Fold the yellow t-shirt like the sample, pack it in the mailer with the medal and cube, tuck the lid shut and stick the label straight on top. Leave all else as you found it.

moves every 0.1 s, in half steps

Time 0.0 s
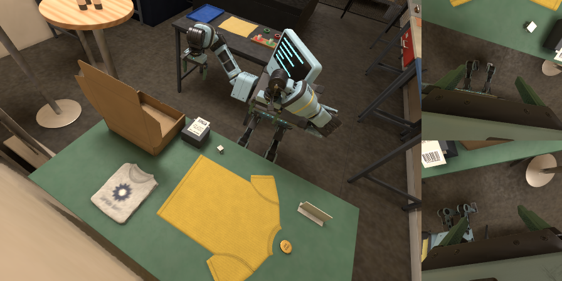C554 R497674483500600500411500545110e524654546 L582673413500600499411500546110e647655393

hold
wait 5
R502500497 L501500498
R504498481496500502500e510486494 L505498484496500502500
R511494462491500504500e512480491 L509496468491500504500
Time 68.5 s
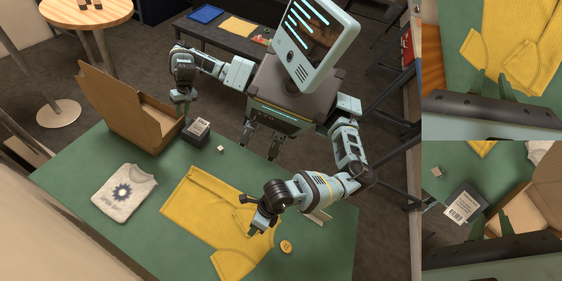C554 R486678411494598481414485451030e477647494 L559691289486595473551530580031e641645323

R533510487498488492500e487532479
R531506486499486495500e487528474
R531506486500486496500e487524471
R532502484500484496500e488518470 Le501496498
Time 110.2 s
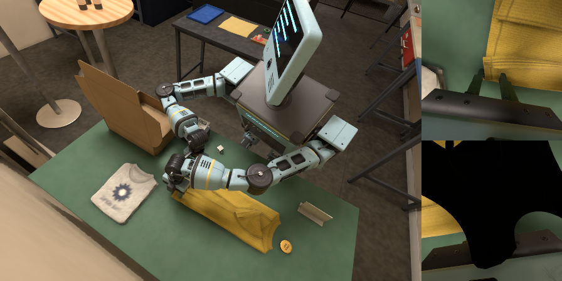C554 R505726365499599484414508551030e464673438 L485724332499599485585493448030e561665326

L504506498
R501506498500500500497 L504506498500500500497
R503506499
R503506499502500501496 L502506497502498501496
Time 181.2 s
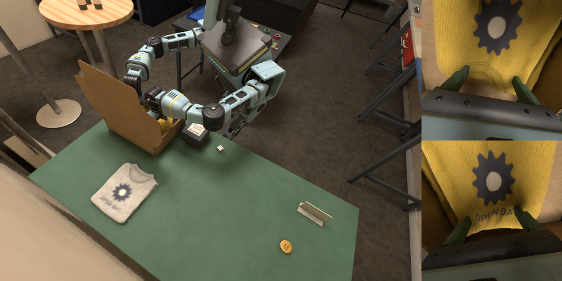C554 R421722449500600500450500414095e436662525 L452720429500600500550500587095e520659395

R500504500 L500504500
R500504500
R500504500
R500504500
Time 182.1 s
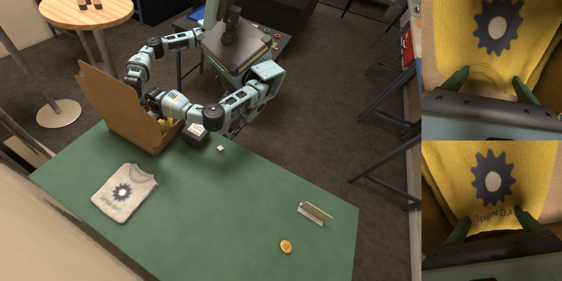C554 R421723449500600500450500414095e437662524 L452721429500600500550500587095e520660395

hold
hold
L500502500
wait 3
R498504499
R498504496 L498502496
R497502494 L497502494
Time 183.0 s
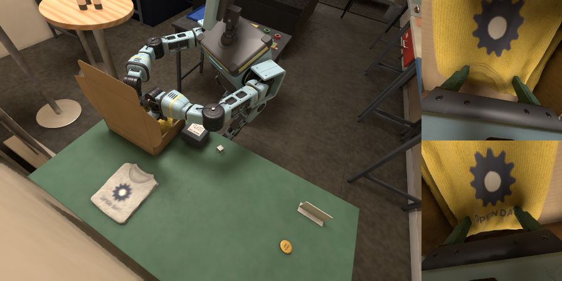C554 R421723449500600500450500414095e437663524 L452721429500600500550500587095e520660395

R498502492 L497502494
R496502491 L497502494
R496502491 L498502492
R498502492 L498500492
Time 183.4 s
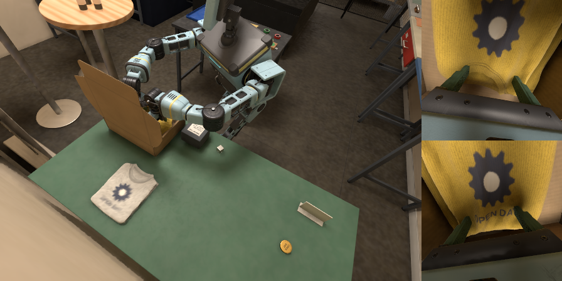C554 R420723447500600500450500414095e438663522 L451721428500600500550500587095e520660395

R497502494 L497502494
R495502493 L497502494
R496502491 L497502494
R498504492 L498502492
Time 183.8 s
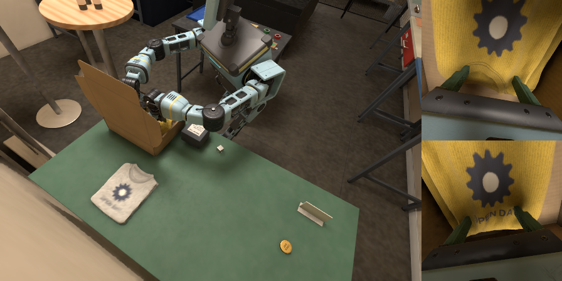C554 R420723446500600500450500414095e439663520 L451721427500600500550500587095e520660395

R498504492 L497502494
R496502491 L495502493
R496502491 L495502493
R498502492 L497502494
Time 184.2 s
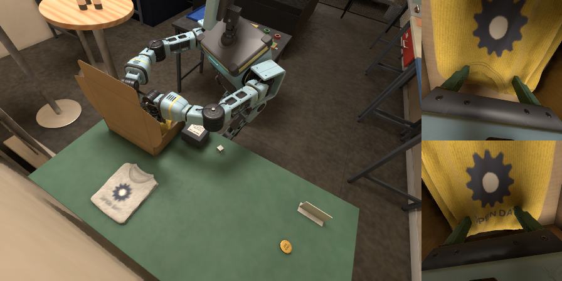C554 R419724444500600500449500414095e440663518 L450722425500600500550500587095e520661395

R497502494 L497502494
R497502494 L499502495
hold
hold
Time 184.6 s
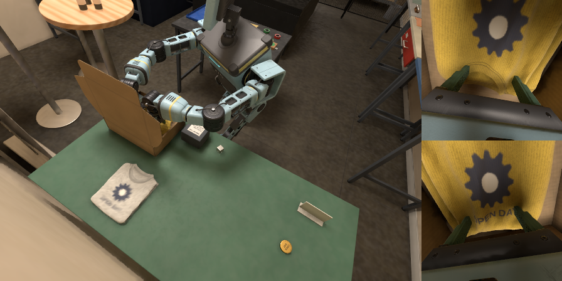C554 R419724443500600500450500414095e440663517 L450722424500600500550500587095e520661395

hold
R500486500 L498484499
R500468500 L498466499
R500452500 L498452499
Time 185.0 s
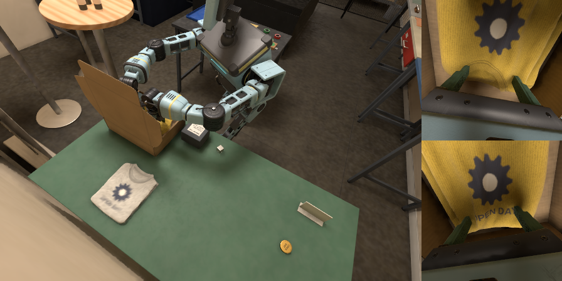C554 R419719443500600500450500414095e440661517 L449717424500600500550500587095e521659395

R500446500 L500446500
R500440500 L500440500
R500442500 L500442500
R500450500 L500450500
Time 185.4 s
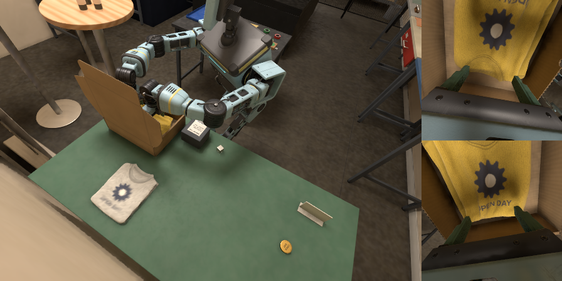C554 R418707443500600500450500414095e440655517 L450705424500600500550500587095e521653394

R503460499500500500496 L503460499
R512472503500504500500 L511472497500496500500e510480492
R521482508500506500493 L526482492500492500497
R524484510500508500500e492488518 L534486490500490500500
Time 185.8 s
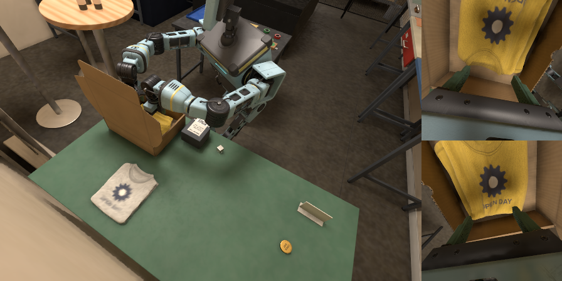C554 R421701444500600500447500415088e439653518 L453699423500600500547501588092e523649392

R529484510498510499496e490486517 L539484488501488498500
R532484512499512497500 L542484488501486498500
R534482513501512498496 L546484485500484500500
R537480512500512500500 L548482482500482500500
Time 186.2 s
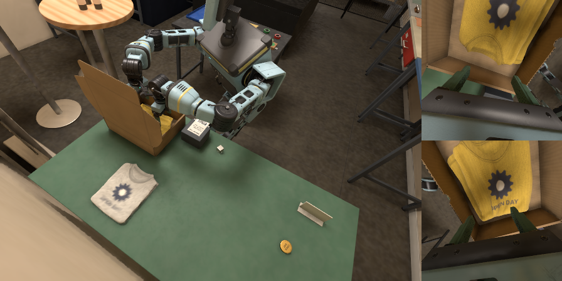C554 R428697446500600500441500419080e437650522 L461696420500600500538500592092e530648386

R540482514500514500496 L552482479501482498496
R541484517500514500500 L553482477501480498500
R543484518500514500497 L553484473500478500495e549488471
R545484517501516498500 L555486465500476500500e558490469
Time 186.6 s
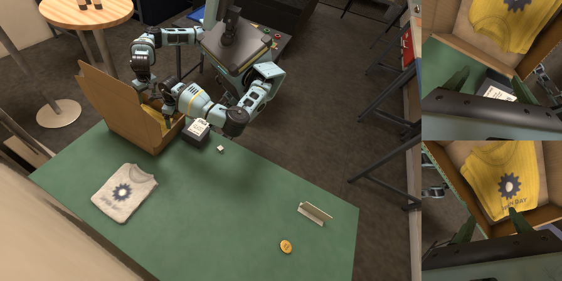C554 R438693450499600499431499427073e436649526 L474692414500600500521500598092e541646379

R545486517501518498496 L555486461500476500500e558490472
R546492520501518498500 L557488454498474499500
R546492520500518500496 L556490452498472499497
R546496520500520500500 L556494447500470500500
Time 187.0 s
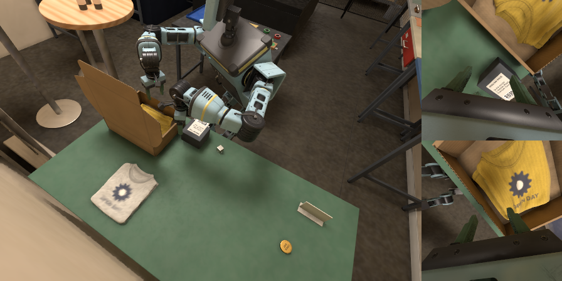C554 R448691454500600500422499438065e435648529 L487689404500600499501501600084e554645373

R546496520500520500496e496490514 L554494444500470500500
R544500519501520498500 L552498443497470501500
R543502521501520498497 L550498441497470501497
R542504520500518500500 L548500442497472501500
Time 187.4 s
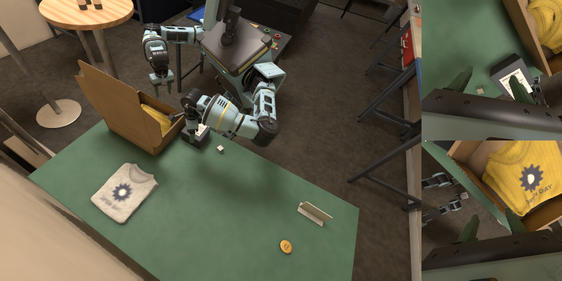C554 R458691459500600500413500450058e434647531 L498689391499600498478502598081e569646369

R540502519500518500496 L545500443497472501500
R537502517501516498500 L543502446497474501500e554502495
R534504517499516497496 L539502449499476502497e552502498
R530504515498514499500 L534500453499478502500e546504501
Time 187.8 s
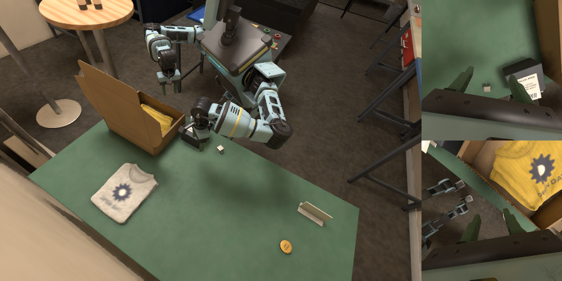C554 R466692463500600499408500462050e434647532 L507689379498600496459503591078e581647368

R525504512500512500500 L530502460497482501500e538502502
R515500506 L519500476497488501500
L505500491500496500500
hold
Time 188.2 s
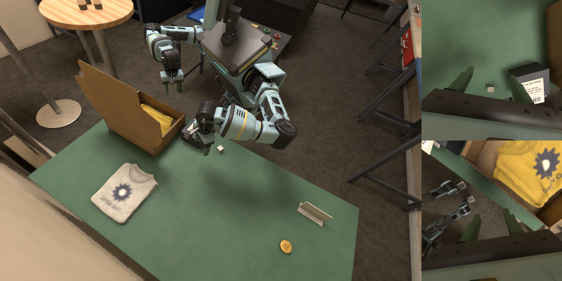C554 R468692464500600500406500466050e434647532 L510689375498600495453503588078e587648368

hold
hold
B500502501
B499506503
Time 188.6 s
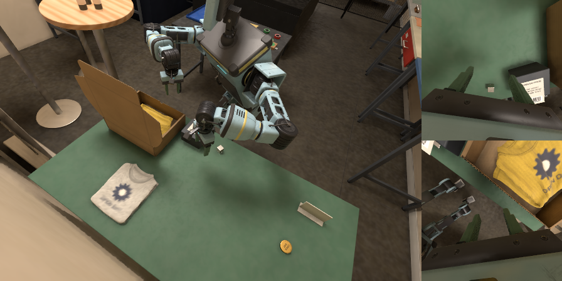C554 R468692463500600500406500465050e434647532 L510689375498600495453503588078e587648368

B498510505
B498514507
B497518509
B496522511
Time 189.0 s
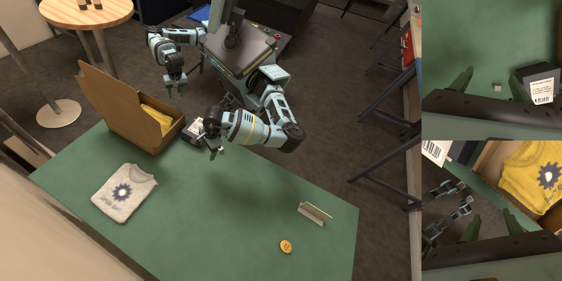C554 R474692456500600500407500463050e437647525 L518689368498600495451503587078e594648364

B496525513
L503500499 B495527514
B494530515
B494533516
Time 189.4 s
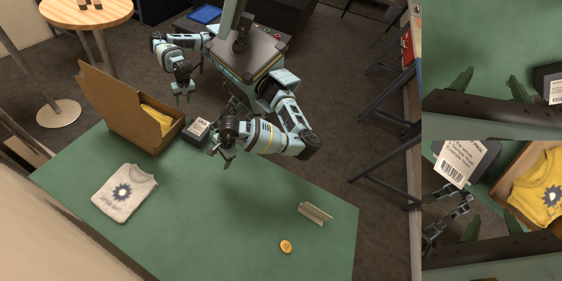C554 R486692443500600500409500459050e445647511 L533689358498600495447503585078e608648357

B494535518
B494536519
B493537519
B493538519
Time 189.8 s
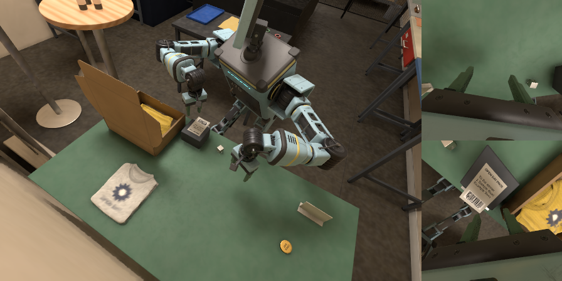C554 R501692427500600500411500454050e457647493 L554689344499600495443503582078e628648348

B493538519
B493538520
B494536519
B494535518
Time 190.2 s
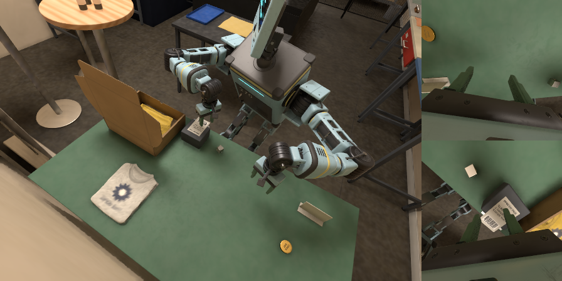C554 R518692411500600500414500449050e470647474 L575689332499600495438503578078e649648340

B494534517
B494532516
B495529515
B495527514
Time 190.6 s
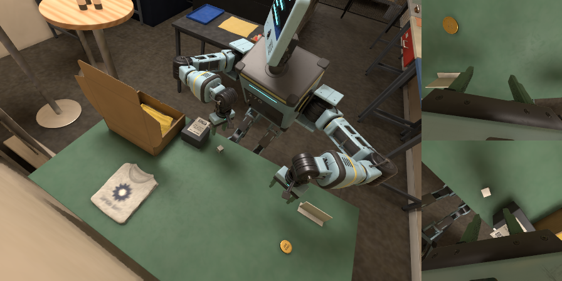C554 R533692399500600500417500445050e482647460 L594689323499600495434503575078e668648334

B496524512
B497520510
B497516508
B498512507
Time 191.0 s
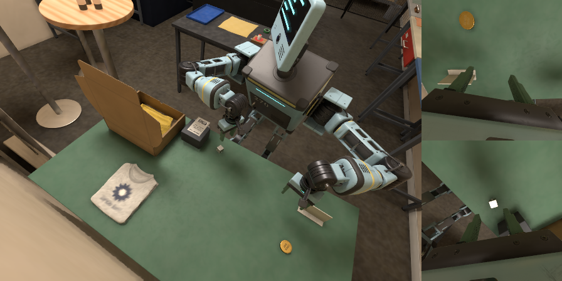C554 R542692392500600500418500442050e490647450 L605689318499600495432503573078e680648331

B499509505
B499505502
hold
hold
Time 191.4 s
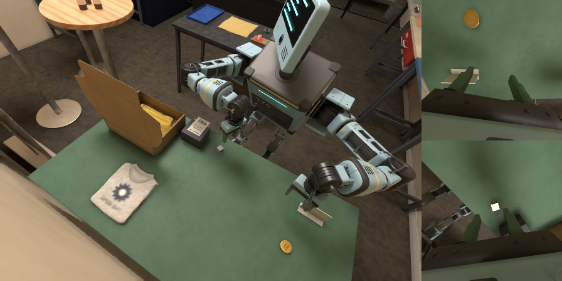C554 R544692391500600500419500442050e492647448 L608689317499600495432503573078e683648330

hold
hold
hold
hold
hold
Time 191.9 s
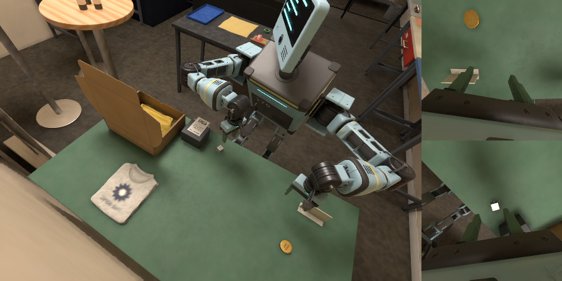C554 R544692391500600500419500442050e492647448 L607689317499600495432503573078e683648330

R496508502 L498512483
R494518506 L497524466500498500500
R491526507 L497534454500496500500
R490530508 L496538447499496502500
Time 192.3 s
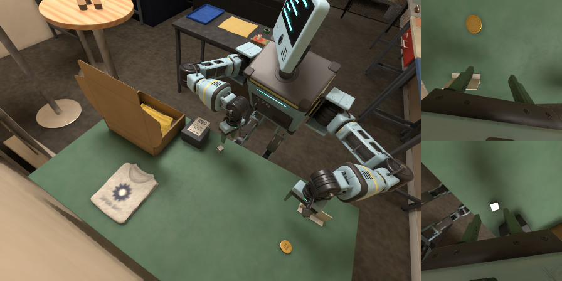C554 R542695392500600500419500442050e491649449 L607693310499600495430503572078e682649330

R489536510 L497542438499496502500
R489538510 L496546432499496502500
R489536510 L495548430500496500500
R488536512 L496548432500496500500
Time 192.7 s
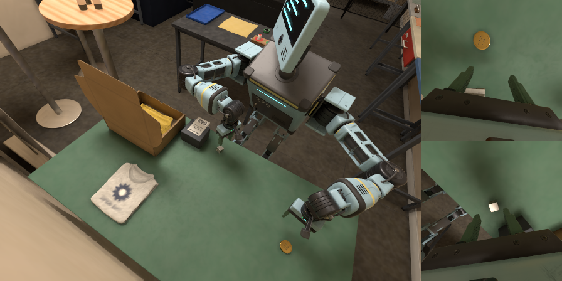C554 R540703394500600500419500442050e489654452 L606703296499600496428502570078e677653328

R488534512 L495544437499496502500
R490532508 L497540442499496502500e475508495
R491528507e498510508 L497534450499496502500
R493522508 L496524459
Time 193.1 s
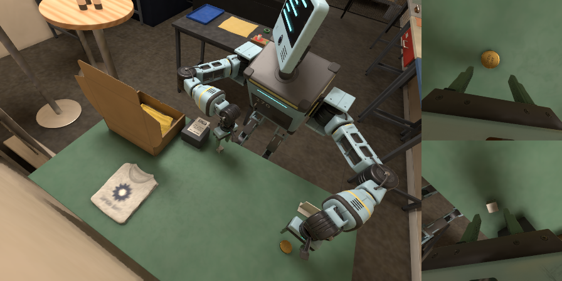C554 R538709396500600500419500442050e488658455 L605712285498600496426501568078e671655327

R495510504500502500500 L497514477497498501500
R499506502
L501498498
hold
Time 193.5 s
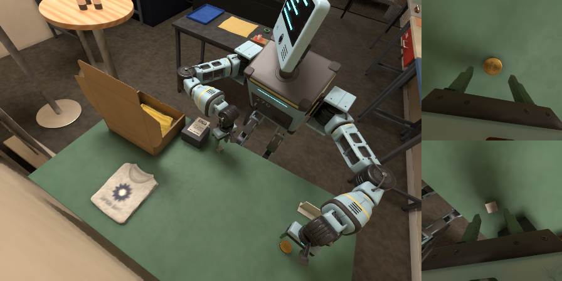C554 R537712397500600500418500443050e487658456 L604714281498600495426502567078e669655327

L500500500500500500497
R500510500500498500500 L498508499
R500520500 L498514499503500499497
R500530500500496500500 L498520499504500498500
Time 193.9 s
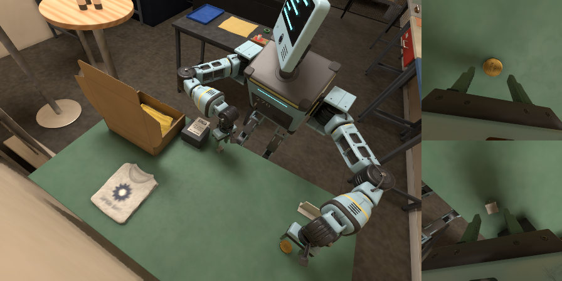C554 R538714397500600500419500442050e488659456 L604715280498600496426501567072e669656327

R500536500500496500500 L497524501504500498496
R501538498500496500500 L497528501504500498500
R501536498500496500500 L498526499503500499500
R500530500500496500500 L500520500503500499500
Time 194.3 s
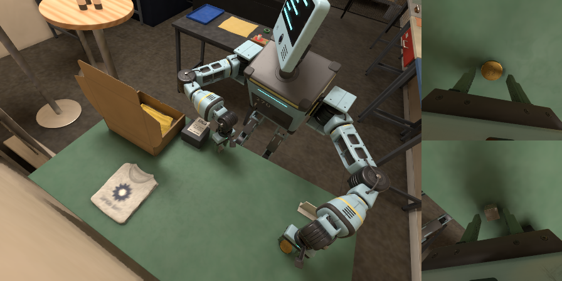C554 R538720397500600500420500440050e488664456 L604720280500600499426501567068e666658326

R500524500 L500516500503500499500
R500514500 L498510499
L498504499500500500497
R500500500 L500500500500500500497
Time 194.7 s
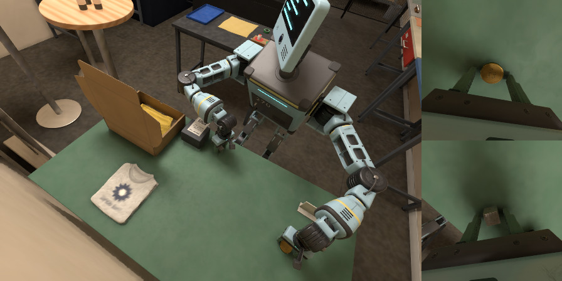C554 R538725397500600500421500439050e488666456 L604723280500600500426500567066e665660326

hold
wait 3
L500502500
L500504500
L500506500
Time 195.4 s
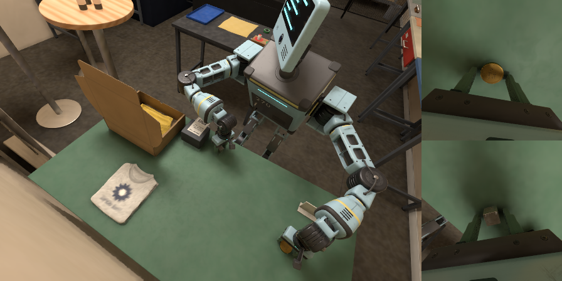C554 R538725397500600500421500439050e488666456 L604724280500600500426500567065e665660326

L500506500
L500504500
L500504500
L500506500
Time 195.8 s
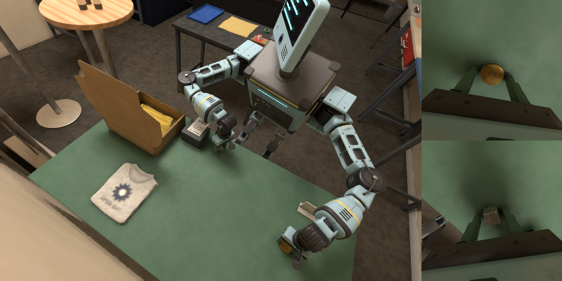C554 R538725397500600500421500439050e488666456 L604725280500600500426500567065e665660326

hold
L500504500
L500506500
L500500500
hold
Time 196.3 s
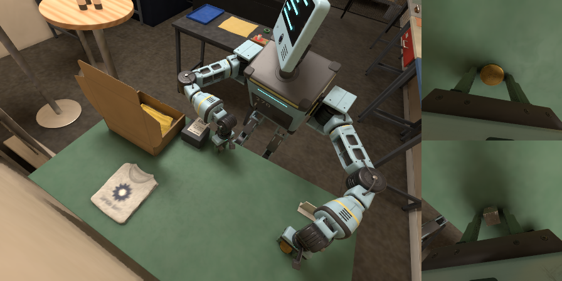C554 R538725397500600500421500439050e488666456 L604725280500600500426500567065e665660326

hold
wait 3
R500500500500500500486 L500500500500500500491
hold
hold
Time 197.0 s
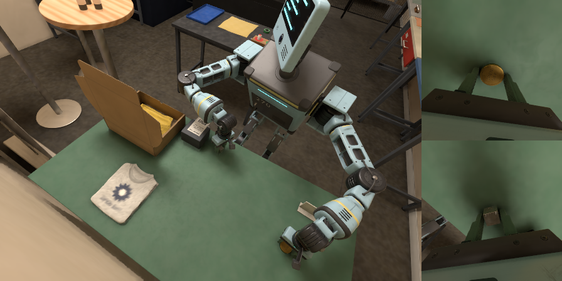C554 R538725397500600500421500439036e488666456 L604725280500600500426500567056e665660326

hold
R500500500500500500492 L500500500500500500494
hold
R500500500500500500490 L500500500500500500494
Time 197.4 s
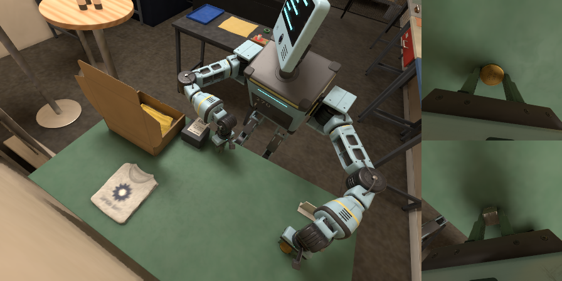C554 R538725397500600500421500439028e488666456 L604725280500600500426500567050e665660326

R500500500500500500490
R500500500500500500490 L500500500500500500492
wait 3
R500488500 L500488500
R500476500 L500476500
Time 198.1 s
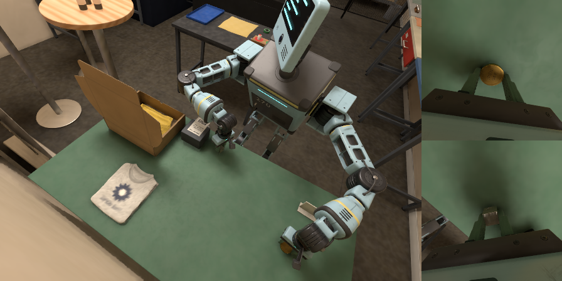C554 R538723397500600500421500439027e488665456 L604724280500600500426500567049e665660326

R500466500 L500466500
R500464500 L500464500
R500468500 L498464499
R500474500 L500472500
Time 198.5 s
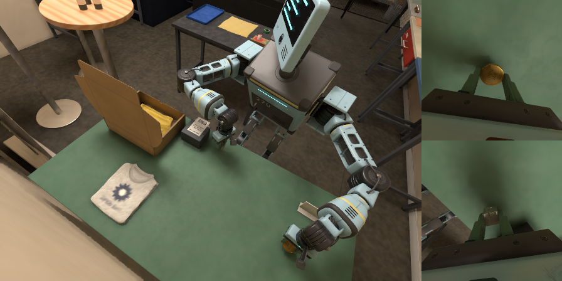C554 R538717396500600500421500439027e488662456 L604717280500600500426500567049e666658326

R502484501 L500484500
L500494500
hold
hold
R498496499 L500496500
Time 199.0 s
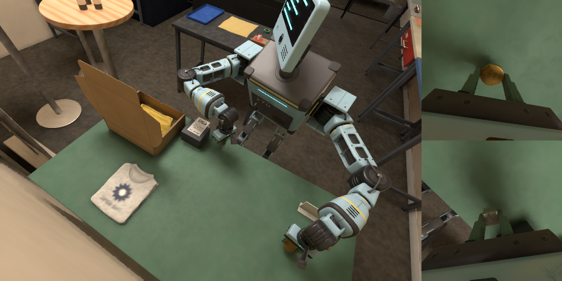C554 R538715397500600500421500438027e488661456 L604715280500600500426500567049e666657326

R498486499e502502501 L500484500e499502502
R500472500e505498503 L498470499e498500503
R500462500499500502500e507490504 L498458499e497492505
R500452500e508482502 L500450500497500501500e497486505
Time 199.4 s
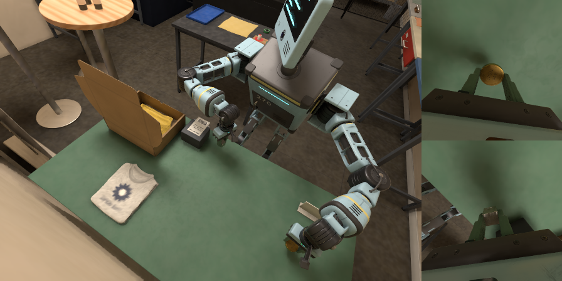C554 R537709396500600500421500439027e489660456 L603709280500600500426500567049e665656327

R500450500e509476505 L499450502e496480507
R500452500e509468505 L499452502e493470508
R500452500499500502500e508462507 L498450499e491466507
R500458500e508464507 L500456500e493468508
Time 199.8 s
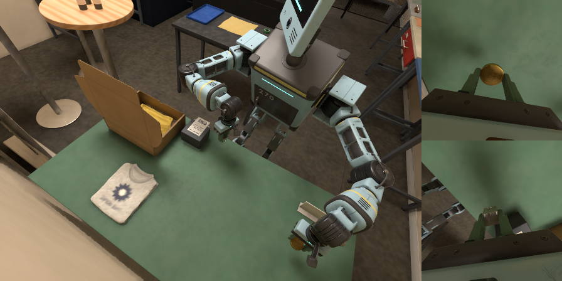C554 R537698396499600499421499438027e491653457 L603698280499600499426500567049e664650328

R500462500e509466508 L500460500e492468509
R500460500e511464509 L500458500499500502500e494466510
R500452500e513458510 L500450500e491460511
R500454500497500501500e514456513 L500452500e487458514
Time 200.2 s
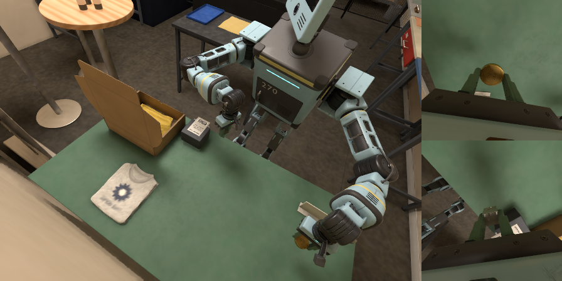C554 R537688396499600499421498439027e493645458 L603688280498600498426500567049e663643331

R500456500e515456514 L500454500e486458515
R500458500e516458512 L499458502e485460517
R500458500e519460511 L500460500498500499500e483462520
R502464501e522462513 L500466500e480462523
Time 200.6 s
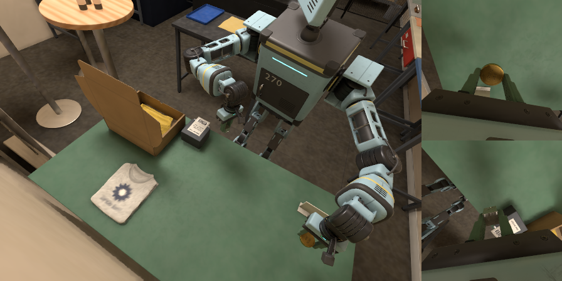C554 R537679396498600498421497439027e497635461 L603678280498600498426500567049e659634334

R502468501501500498500e526466515 L502468501e472462528
R501478503e531470518 L502478501501500498500e462460533
R501494503503500499500e526486515 L501498503502500497500e459474530
R500506500504500498500e516506505 L501512503502500497500e471496518
